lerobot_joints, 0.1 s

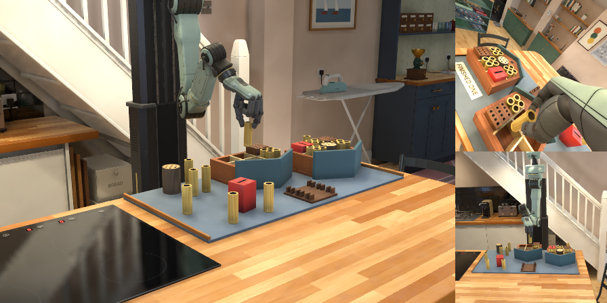R joints 24 1 135 24 -105 -28, 475 -73 1129, 0 0 -100, 96 29 0, 12, tips 20 36 148, 20 80 150, 8 53 80, -13 50 71. Torso joints 831. Base. Camera 1713 -1405 1494, -69 68 -25, 71 71 0
{"j1.pos": 24.1, "j2.pos": 1.1, "j3.pos": 135.1, "j4.pos": 23.9, "j5.pos": -105.2, "j6.pos": -28.2, "grip.pos": 10, "thumb_x.pos": 19.6, "thumb_y.pos": 35.6, "thumb_z.pos": 148.3, "index_x.pos": 20.2, "index_y.pos": 79.5, "index_z.pos": 150.0, "middle_x.pos": 8.3, "middle_y.pos": 53.0, "middle_z.pos": 80.5, "ring_x.pos": -13.5, "ring_y.pos": 50.4, "ring_z.pos": 71.2, "t1.pos": 830.6, "forward.pos": 0.0, "left.pos": 0.0, "turn_left.pos": 0.0}

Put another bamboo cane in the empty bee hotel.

{"j1.pos": 24.2, "j2.pos": 0.1, "j3.pos": 134.6, "j4.pos": 23.8, "j5.pos": -103.9, "j6.pos": -28.9, "grip.pos": 0, "thumb_x.pos": 20.3, "thumb_y.pos": 40.6, "thumb_z.pos": 147.0, "index_x.pos": 20.4, "index_y.pos": 75.2, "index_z.pos": 149.1, "middle_x.pos": 8.3, "middle_y.pos": 52.4, "middle_z.pos": 81.2, "ring_x.pos": -13.5, "ring_y.pos": 50.5, "ring_z.pos": 71.1, "t1.pos": 830.6, "forward.pos": 0.1, "left.pos": 0.0, "turn_left.pos": 0.0}
